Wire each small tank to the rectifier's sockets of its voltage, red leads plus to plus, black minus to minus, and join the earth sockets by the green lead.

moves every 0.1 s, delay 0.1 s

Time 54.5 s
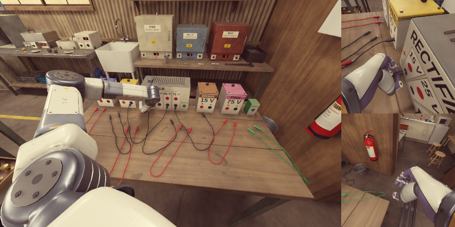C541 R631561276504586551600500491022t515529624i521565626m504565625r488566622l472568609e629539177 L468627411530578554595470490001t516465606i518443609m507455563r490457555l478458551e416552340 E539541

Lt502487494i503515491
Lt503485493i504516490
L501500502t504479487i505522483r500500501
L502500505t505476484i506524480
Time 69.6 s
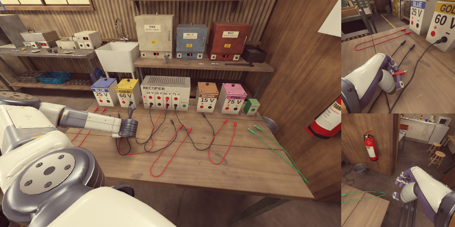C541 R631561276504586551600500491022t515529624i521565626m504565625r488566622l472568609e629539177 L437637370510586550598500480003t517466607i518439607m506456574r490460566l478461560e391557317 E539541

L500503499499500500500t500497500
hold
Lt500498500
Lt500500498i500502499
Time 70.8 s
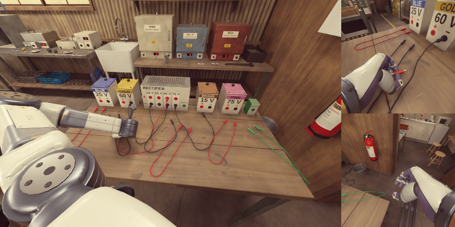C541 R631561276504586551600500491022t515529624i521565626m504565625r488566622l472568609e629539177 L437637369510586549598500479000t518462605i518440607m506456568r490460560l479461555e391557317 E539541

L498487496m500500497r500499497l500499498
L496474497500499498500t501488493i500512493m500500497l500499498
L493465501500499497500t501493496i497508496l500499498
L487466515499497494500t501495497i498506497m500499498r500499499
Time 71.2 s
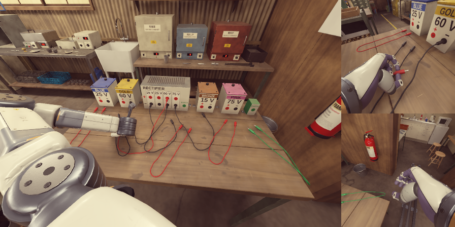C541 R631561276504586551600500491022t515529624i521565626m504565625r488566622l472568609e629539177 L436630368511586549598499480000t517462606i520440608m506456564r490459557l479460552e386556310 E539541

L482474531499496491500l500499499
L480486545499495490500r499499499
L480497550499495491500t501493496i501507496r499499499e501503502
L481504551498496492500t501491495i501509495r499498499e506504511
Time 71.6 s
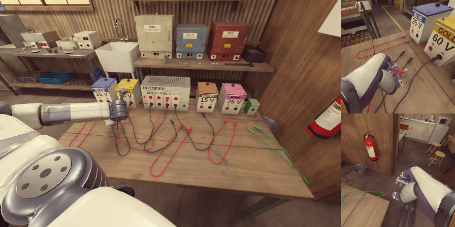C541 R631561276504586551600500491022t515529624i521565626m504565625r488566622l472568609e629539177 L430622381518586548598487486000t518463606i519440607m506455562r490458556l478458551e384557306 E539541

L481506550499496492500t501490494i501510494e508502515
L482507546499496493500t501488494i502511494r500499500e510500517
L484509540499496493500t502487492i503513493
L489511528499497494500t502486492
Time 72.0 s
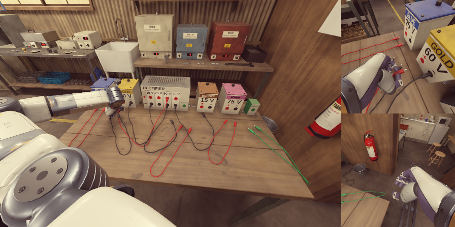C541 R631561276504586551600500491022t515529624i521565626m504565625r488566622l472568609e629539177 L423624400525584548597476492000t518462606i518441607m506455562r490457556l478458551e388557312 E539541

L493511516500497495500i501514492
L497507506
L499503501t502489494i495510495
L500501499500500500500t503493496i493505497r500500499
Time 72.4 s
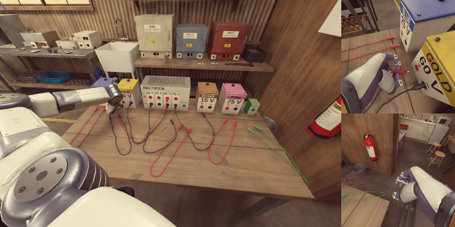C541 R631561276504586551600500491022t515529624i521565626m504565625r488566622l472568609e629539177 L420627406528583548595471495000t516463606i527442607m506455562r490457556l478458551e389557315 E539541

hold
L500500500
Lt502494496
hold
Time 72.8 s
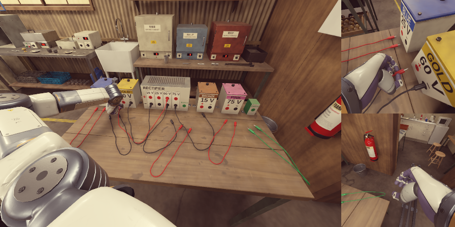C541 R631561276504586551600500491022t515529624i521565626m504565625r488566622l472568609e629539177 L420628406528583548595471495000t517463606i519440608m506455562r490457555l478458551e389557315 E539541

hold
hold
hold
L501502506496503500500
L502503513493506501500
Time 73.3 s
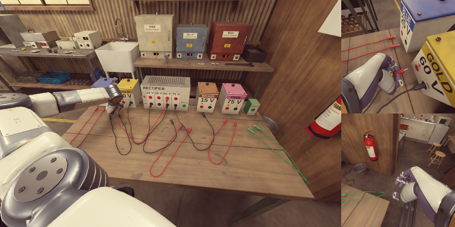C541 R631561276504586551600500491022t515529624i521565626m504565625r488566622l472568609e629539177 L420628406528583548595471495000t517463606i519441608m506455562r490457555l478458551e390557315 E539541

L503502517491508502500
L502501516492508502500
L501500512495505502500
L501500509498502501500
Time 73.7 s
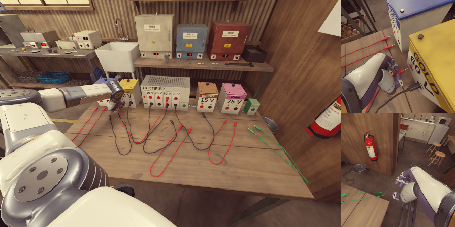C541 R631561276504586550600500491022t515529624i521565626m504565625r488566622l472568609e629539177 L421629411531588535595472488000t518463606i519441608m506455562r490457555l478458551e394556321 E539541

L500499506
L500499505
L501500504t502492496i501508496
L501500504t502490495i501509495
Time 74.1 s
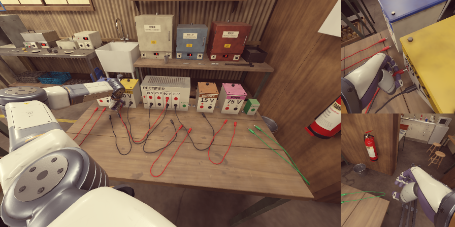C541 R631561276504586551600500491022t515529624i521565626m504565625r488566622l472568609e629539177 L421629414530589534595472488000t518463606i519441608m506455562r490457555l478458551e395556323 E539541

Lt502489494i502510494
Lt502487493i502512493
Lt502486492i502513492
Lt502486492i501514492
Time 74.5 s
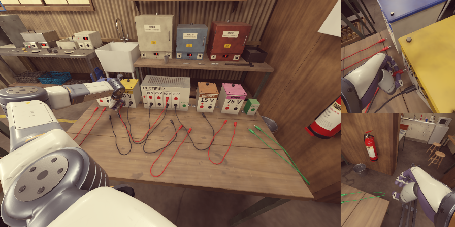C541 R631561276504586551600500491022t515529624i521565626m504565625r488566622l472568609e629539177 L421629414530589534595472488000t517463606i519441608m506455562r490457555l478458551e396556323 E539541

hold
L501500500i500514491
L501499496
L499500492t506489494i495508495
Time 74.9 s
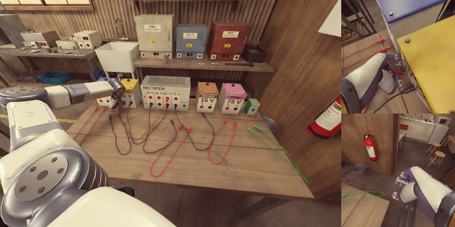C541 R631561276504586551600500491022t515529624i521565626m504565625r488566622l472568609e629539177 L422629414530589534595472488000t515462606i522442607m506455562r490457555l478458551e395556323 E539541

L498500490t505494497i500506497
L499500489t503494497i501506497
L499500488
L499500488
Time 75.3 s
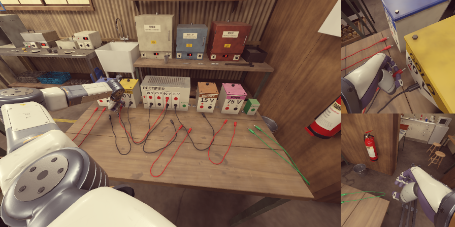C541 R631561276504586551600500491022t515529624i521565626m504565625r488566622l472568609e629539177 L421629410530589534595472488000t518463606i518441608m506455562r490457555l478458551e393556320 E539541

L499500487
L499500490
L499500494
hold
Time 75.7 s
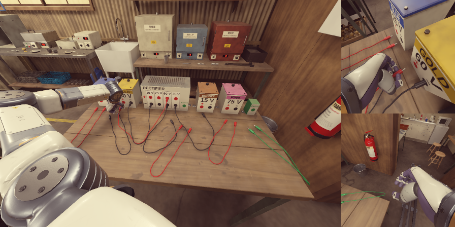C541 R631561276504586551600500491022t515529624i521565626m504565625r488566622l472568609e629539177 L421629406530589534595472488000t518463606i518441608m506455562r490457555l478458551e391556317 E539541

hold
hold
hold
L497495496500500501500
L493490490501500503500t500494497i501506497
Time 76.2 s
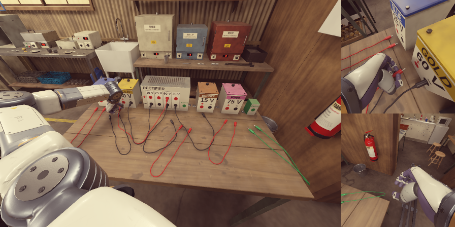C541 R631561276504586551600500491022t515529624i521565626m504565625r488566622l472568609e629539177 L420628405530589534595473488000t518463606i518441608m506455562r490457555l478458551e390556316 E539541

L486489477504499506500t500495497i501505497
L480494464506498509500t501495498e480505465
L475502455507498510500t501496498i501504498
L475508452507498510500
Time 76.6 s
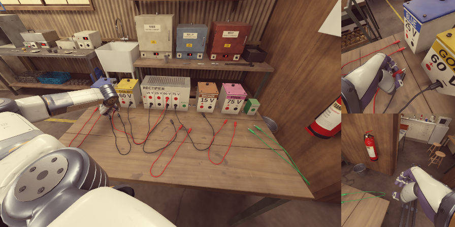C541 R631561276504586551600500491022t515529624i521565626m504565625r488566622l472568609e629539177 L413626393520589541598484488000t517463606i518441608m506455562r490457555l478458551e383558304 E539541

L475512453506498510500t501495498
L478512457506498509500e488497466
L483510467505498507500e492499475
L488507477504499505500t501496498
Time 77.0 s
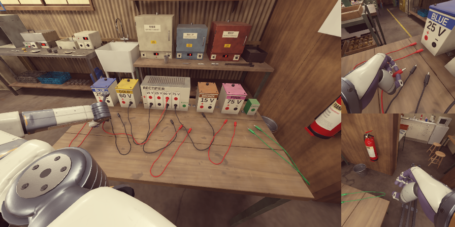C541 R631561276504586551600500491022t515529624i521565626m504565625r488566622l472568609e629539177 L404630377508587549599497490000t517463606i518440608m506455562r490457555l478458551e378557291 E539541

L494508488
L498509496500500501500
L500511500
L500511500
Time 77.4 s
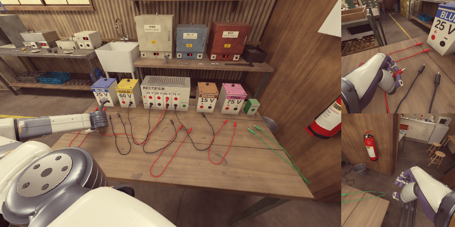C541 R631561276504586551600500491022t515529624i521565626m504565625r488566622l472568609e629539177 L402633374505586550600500490000t518463606i518440608m506455562r490457555l478458551e378556290 E539541

L500511500
L500510500t500497498i500503498
L500507500t500499500i500501500
L500504500t500501500i500499500
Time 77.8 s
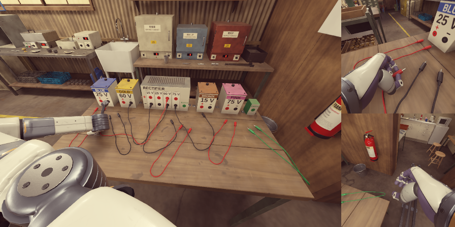C541 R631561276504586551600500491022t515529624i521565626m504565625r488566622l472568609e629539177 L402637374505586550600500490001t518463606i518440608m506455562r490457555l478458551e378556292 E539541

Lt500503500i500497500
Lt500505500i500495500
Lt500507501i500495500m500501505r500502504l500501504
Lt500506501m500501506r500501503l500501503
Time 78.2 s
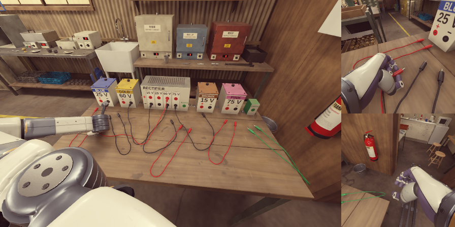C541 R631561276504586551600500491022t515529624i521565626m504565625r488566622l472568609e629539177 L402637374505586550600500490008t518468606i518435608m506456564r490458556l478459552e379556293 E539541

L500495500i499499500m500500506r500502507l501502506
L500490499t500501500m500500506r500501504l501501503
L499486494m500500505l500500503e496501486
L498485488m500500504r500500502l500500502
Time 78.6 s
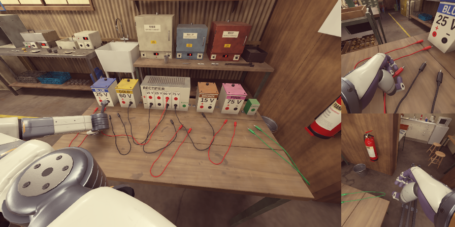C541 R631561276504586551600500491022t515529624i521565626m504565625r488566622l472568609e629539177 L402634373505587550600500490011t518472606i517434608m506456572r490460562l478460557e378556290 E539541

L499488486r500500502
L499493488m500500501r500500502
L499497493r500500502l501500501
Lr500500502
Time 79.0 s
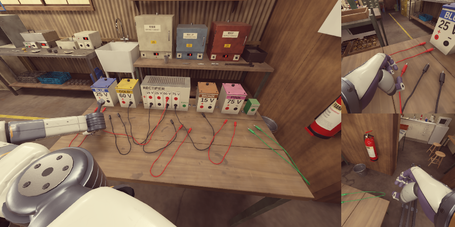C541 R631561276504586551600500491022t515529624i521565626m504565625r488566622l472568609e629539177 L401630368505586550600500490011t518472606i517434608m506456574r490460565l478461559e376555285 E539541

hold
Ll500500501
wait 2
L500495497
L500488495
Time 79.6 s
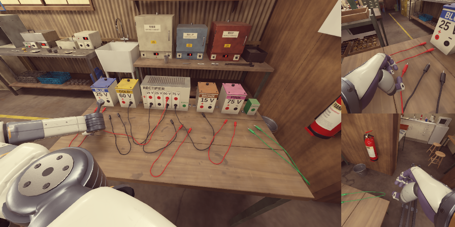C541 R631561276504586551600500491022t515529624i521565626m504565625r488566622l472568609e629539177 L401630368505586550600500490011t518472606i517434608m506456574r490460566l479461560e376555284 E539541

L499477492e496499483
L499467492e496498479
Re500499500 L499458494e497496478
Re500501500 L500453496e498495482
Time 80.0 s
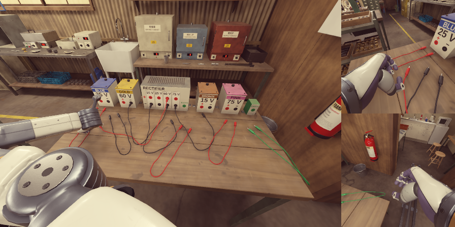C541 R631562276504586551600500491022t515529624i521565626m504565625r488566622l472568609e629540177 L401619365505586550600500490011t518472606i517434608m506456574r490460566l479461560e375554276 E539541

L500455498e499497485
L500460499e500498490
L500470500e500499494
L500480500
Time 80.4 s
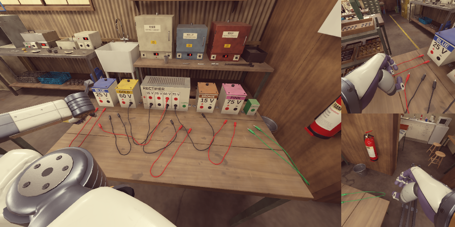C541 R631561276504586551600500491022t515529624i521565626m504565625r488566622l472568609e629540177 L401602364505586550600500490011t518472606i517434608m506456574r490460566l479461560e375553272 E539541

L500490500
hold
hold
hold
B501499500
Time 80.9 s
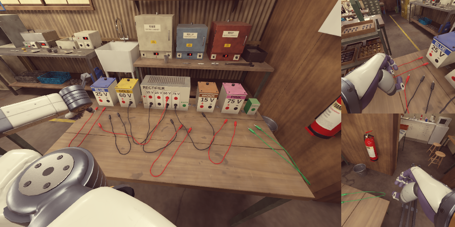C541 R631560276504586551600500491022t515529624i521565626m504565625r488566622l472568609e629539177 L401599364505586550600500490011t518472606i517434608m506456574r490460566l479461560e375552271 E539541

B504495502
B507488504
B511482506
B516476508
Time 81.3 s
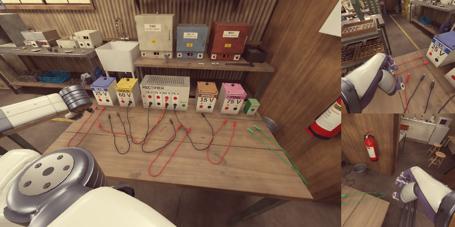C541 R631560276505586551600500491022t515529624i521565626m504565625r488566622l472568609e630539177 L401599364506586550599499490011t518472606i517434608m506456574r490460566l479461560e375552271 E539541

B519470509
B522464511
L501499500 B525459513
B528455514
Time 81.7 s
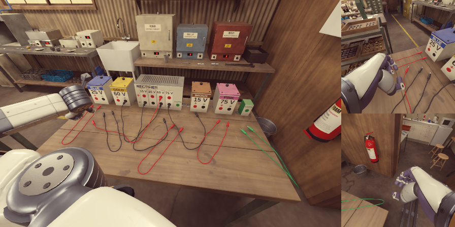C541 R631560276505586550600500491022t515529624i521565626m504565625r488566622l472568609e629539177 L401599364506586550600499490011t518472606i517434608m506456574r490460566l479461560e375552271 E539541

B530451516
B531447517
B532442518
B532439518
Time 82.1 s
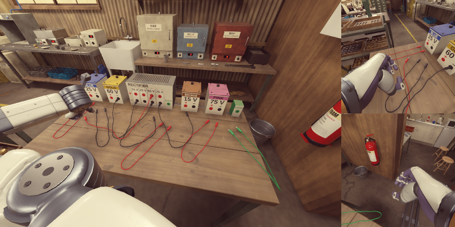C541 R631560276504586550600500491022t515529624i521565626m504565625r488566622l472568609e629539177 L401599364506586550600499490011t518472606i517434608m506456574r490460566l479461560e375552271 E539541

B533437519
B533436519
B533435520
B532434520
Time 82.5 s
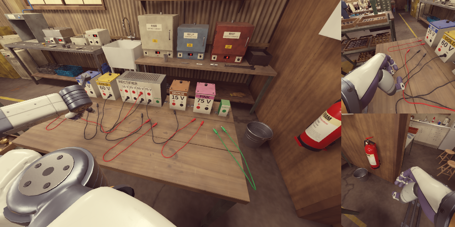C541 R631560276504586550600500491022t515529624i521565626m504565625r488566622l472568609e629539177 L401599364505586550600500490011t518472606i517434608m506456574r490460566l479461560e375552271 E539541

B530434520
B528435519
B526437518
B524440517
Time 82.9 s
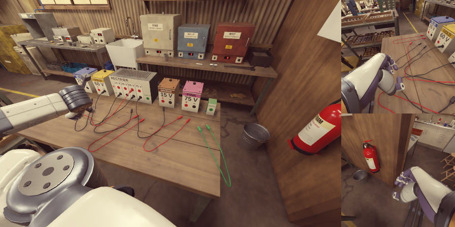C541 R631560276504586551600500491022t515529624i521565626m504565625r488566622l472568609e629539177 L401599365505586550600500490011t518472606i517434608m506456574r490460566l479461560e375552272 E539541

B522444516
B520447515
B517452514
B515457513
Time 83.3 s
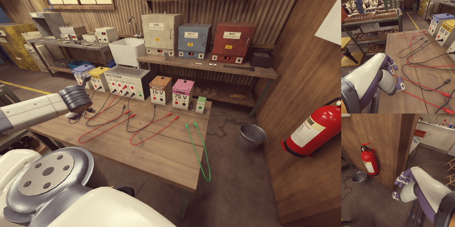C541 R631560276504586551600500491022t515529624i521565626m504565625r488566622l472568609e629539177 L401599364505586550600500490011t518472606i517434608m506456574r490460566l479461560e374552271 E539541

B512463511
B510469509
B508476506
B506482505
